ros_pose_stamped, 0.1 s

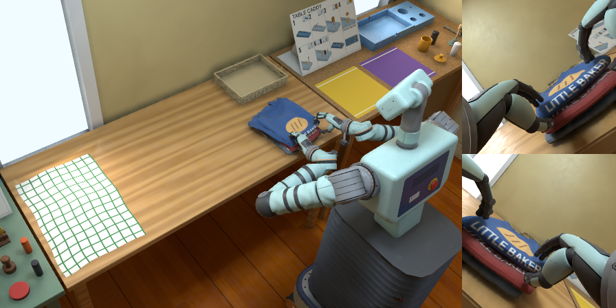R 483 -83 70, 56 24 -79, 81 6 59, 36, tips 13 15 104, 18 62 105, 4 64 105. L 467 56 65, 63 -14 -77, -78 -6 -63, 35, tips 13 -16 105, 18 -64 105, 3 -63 105. Base. Camera -445 1174 1491, 52 -44 -73, -60 -80 6
right_pose: {position: {x: 0.4835, y: -0.0831, z: 0.0701}, orientation: {x: 0.621, y: 0.715, z: 0.289, w: 0.140}}
right_gripper: {position: 0.0356}
right_thumb: {thumb_x: 0.0127, thumb_y: 0.0151, thumb_z: 0.1039}
right_index: {index_x: 0.0177, index_y: 0.0621, index_z: 0.1047}
right_middle: {middle_x: 0.0038, middle_y: 0.0645, middle_z: 0.1047}
left_pose: {position: {x: 0.4668, y: 0.0563, z: 0.0653}, orientation: {x: -0.669, y: 0.659, z: -0.291, w: 0.181}}
left_gripper: {position: 0.0351}
left_thumb: {thumb_x: 0.0128, thumb_y: -0.0158, thumb_z: 0.1046}
left_index: {index_x: 0.0177, index_y: -0.0643, index_z: 0.1054}
left_middle: {middle_x: 0.0034, middle_y: -0.0628, middle_z: 0.1046}
base: {forward: 0.0000, left: 0.0000, turn_left: 0.000}

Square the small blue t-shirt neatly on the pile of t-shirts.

right_pose: {position: {x: 0.4840, y: -0.0834, z: 0.0713}, orientation: {x: 0.612, y: 0.709, z: 0.308, w: 0.165}}
right_gripper: {position: 0.0377}
right_thumb: {thumb_x: 0.0127, thumb_y: 0.0140, thumb_z: 0.1050}
right_index: {index_x: 0.0177, index_y: 0.0634, index_z: 0.1053}
right_middle: {middle_x: 0.0037, middle_y: 0.0641, middle_z: 0.1045}
left_pose: {position: {x: 0.4667, y: 0.0564, z: 0.0689}, orientation: {x: -0.660, y: 0.656, z: -0.304, w: 0.202}}
left_gripper: {position: 0.0371}
left_thumb: {thumb_x: 0.0128, thumb_y: -0.0150, thumb_z: 0.1046}
left_index: {index_x: 0.0177, index_y: -0.0643, index_z: 0.1046}
left_middle: {middle_x: 0.0035, middle_y: -0.0641, middle_z: 0.1048}
base: {forward: 0.0001, left: -0.0001, turn_left: 0.000}
